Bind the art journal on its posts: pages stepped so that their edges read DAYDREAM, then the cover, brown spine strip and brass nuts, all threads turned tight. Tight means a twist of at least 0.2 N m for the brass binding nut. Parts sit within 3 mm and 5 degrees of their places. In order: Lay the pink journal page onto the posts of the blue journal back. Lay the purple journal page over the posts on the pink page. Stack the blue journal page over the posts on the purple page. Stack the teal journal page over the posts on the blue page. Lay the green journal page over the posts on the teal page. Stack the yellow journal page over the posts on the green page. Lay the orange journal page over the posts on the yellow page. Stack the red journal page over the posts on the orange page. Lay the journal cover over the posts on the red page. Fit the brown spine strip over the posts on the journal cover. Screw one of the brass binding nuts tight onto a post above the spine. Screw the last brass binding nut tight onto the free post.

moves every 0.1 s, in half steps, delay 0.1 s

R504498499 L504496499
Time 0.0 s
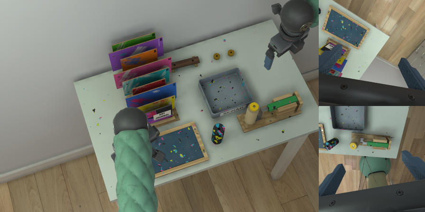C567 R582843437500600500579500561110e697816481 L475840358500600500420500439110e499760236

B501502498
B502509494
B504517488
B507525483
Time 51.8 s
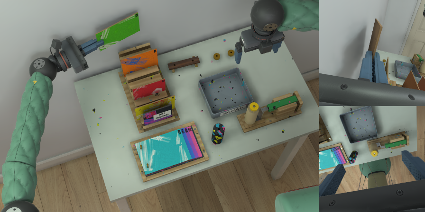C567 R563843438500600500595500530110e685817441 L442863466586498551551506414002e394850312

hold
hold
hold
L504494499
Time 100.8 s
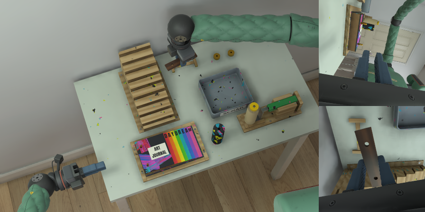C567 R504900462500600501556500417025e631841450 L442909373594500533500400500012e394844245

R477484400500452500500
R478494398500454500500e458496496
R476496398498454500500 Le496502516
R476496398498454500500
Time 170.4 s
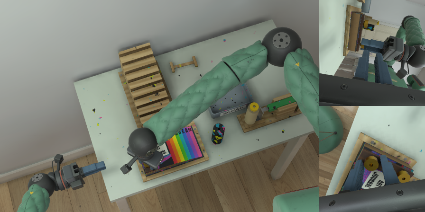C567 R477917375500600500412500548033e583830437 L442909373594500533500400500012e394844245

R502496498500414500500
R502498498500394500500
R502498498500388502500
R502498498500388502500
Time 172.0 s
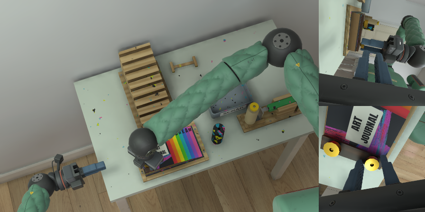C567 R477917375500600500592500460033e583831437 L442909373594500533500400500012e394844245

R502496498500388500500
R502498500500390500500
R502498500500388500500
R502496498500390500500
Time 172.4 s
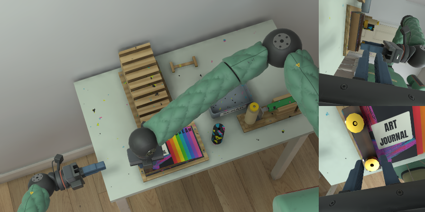C567 R477917376500600500590500543033e583832437 L442909373594500533500400500012e394844245

R502496498500392500500
R504498499500390500500e494500497
R504498499500390500500
R502496498500390500500
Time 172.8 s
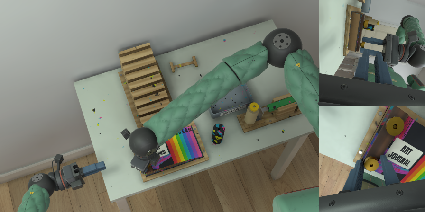C567 R477917375500600500530500595033e583832437 L442909373594500533500400500012e394845245

R500496498500396500500
R502496498502434500500
hold
R502498498500496500500
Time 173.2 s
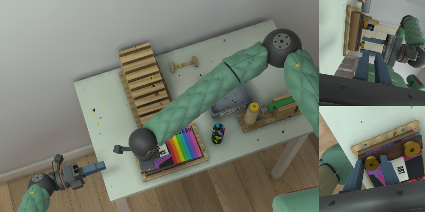C567 R477917375500600501481499598033e583832437 L442909373594500533500400500012e394844245

R502498500500500500467
hold
hold
hold
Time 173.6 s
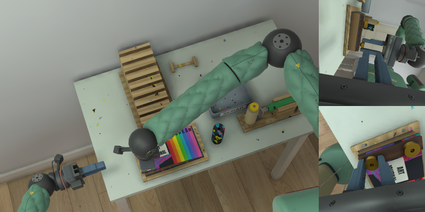C567 R477917375500600500481500598024e583832437 L442909373594500533500400500012e394844245

R502496498500508502500
R502498498500546502500
R502498498500588500500
R502498498500606500500
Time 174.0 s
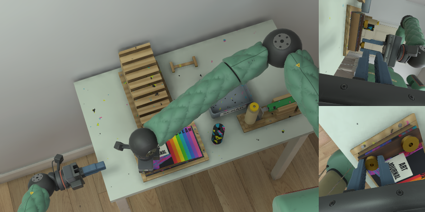C567 R477917375500600500515500599023e583832437 L442909373594500533500400500012e394844245

R502498498500608500500
R502498500500610500500e492504497
R502498500500612500500
R502498500500612500500
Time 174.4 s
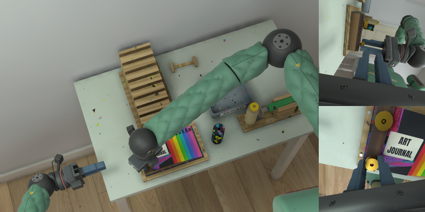C567 R477917375500600500583500556023e583832437 L442909373594500533500400500012e394844245

R502498500500610502500
R502498500500610502500
R502498500500610500500e494500497
R502498498500610500500
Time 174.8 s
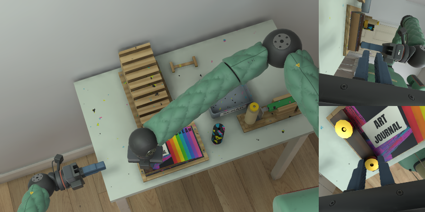C567 R477917375500600500597500475023e583832437 L442909373594500533500400500012e394844245

R502498498502610500500
R502498500502612500500
R502498500500610500500
R502498500500610500500
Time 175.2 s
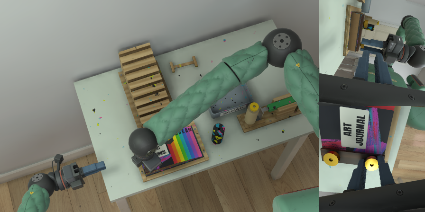C567 R477917375500600500546500411023e583832437 L442909373594500533500400500012e394844245

R502498500500608500500
R502498500500610500500
R502498500500612500500
R502498500500610500500
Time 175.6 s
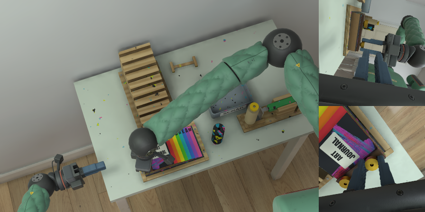C567 R477917375500600500466500406023e583832437 L442909373594500533500400500012e394844245

R502498500500610500500
R502498500500610500500
R502498500500610500500e489498494
R502498500500610500500
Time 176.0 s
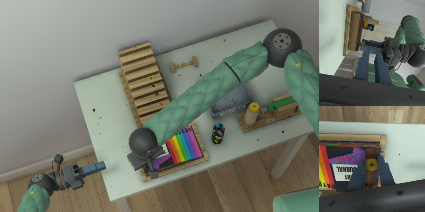C567 R477917375500600500408500462023e583831437 L442909373594500533500400500012e394844245

R502498500500612500500
R502498500502612500500
R502498500502604500500
R502498500500562500500
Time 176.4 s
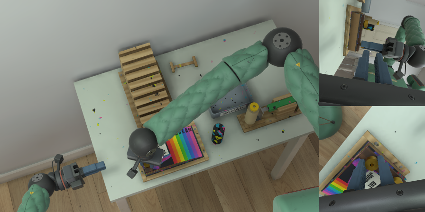C567 R477917375500600500409500541023e583830437 L442909373594500533500400500012e394844245

R502498500500524500500
hold
hold
R502498500500500500510
hold
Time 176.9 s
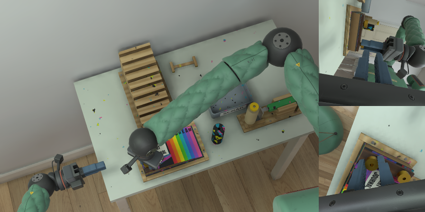C567 R477917375500600500414500551023e583830437 L442909373594500533500400500012e394844245

hold
hold
R504498499500490500500
R505496497500452500500
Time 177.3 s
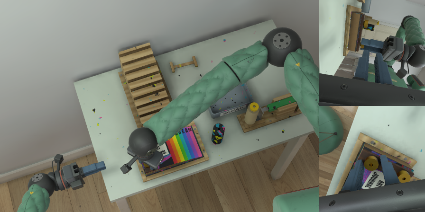C567 R477917376500600500413500550033e583831437 L442909373594500533500400500012e394844245

R502496498502412500500
R502496498502394500500
R502498498500390500500
R502498498500390500500
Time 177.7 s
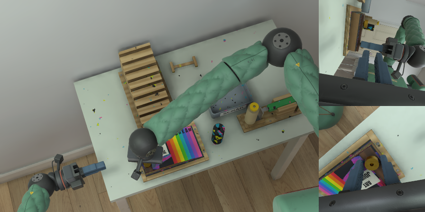C567 R477917375500600500401500487033e583831437 L442909373594500533500400500012e394844245

R502498498500390500500
R502496498500388500500
R502496498500388500500e492506497
R502496498500390500500
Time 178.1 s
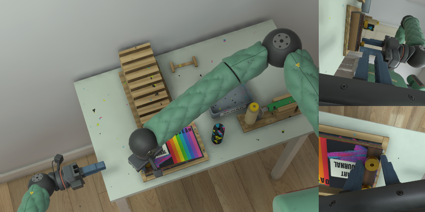C567 R477917375500600500442500419033e583832437 L442909373594500533500400500012e394844245

R502498498500388500500
R502498498500390500500
R502496498500388500500
R502496498500388500500
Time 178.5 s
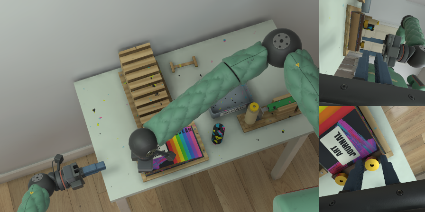C567 R477917375500600500522500403033e583832437 L442909373594500533500400500012e394843246

R502498498500390500500
R502498500500390500500
R502496500500390500500
R502496498500388500500
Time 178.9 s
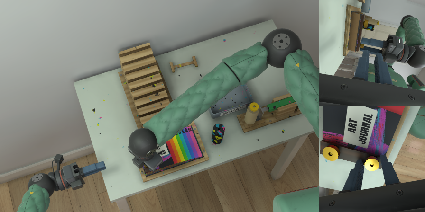C567 R477917375500600500587500451033e583833437 L442909373594500533500400500012e394843246

R502496498500390500500e494500497
R502496498500388500500
R502496498500388500500
R502498498500390500500
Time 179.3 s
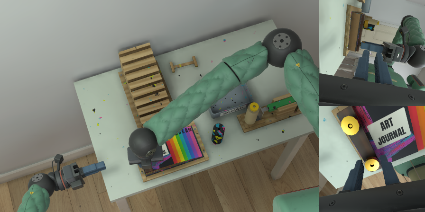C567 R477917375500600500595500532033e583832437 L442909373594500533500400500012e394844245

R504498499500388500500
R502496498500390500500
R502496498500390500500
R502498498500390500500
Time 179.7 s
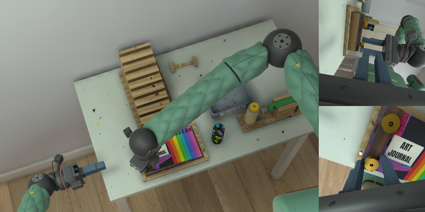C567 R477917375500600500539500592033e583833437 L442909373594500533500400500012e394844245

R502498498500398500500
R502496500500434500500
hold
hold
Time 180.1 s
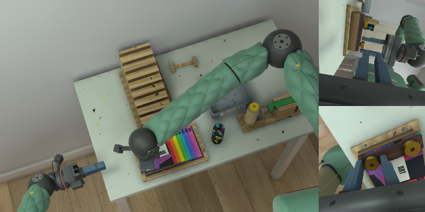C567 R477917375500600500481500598033e583833437 L442909373594500533500400500012e394844245

R502498498502500500467
hold
hold
hold
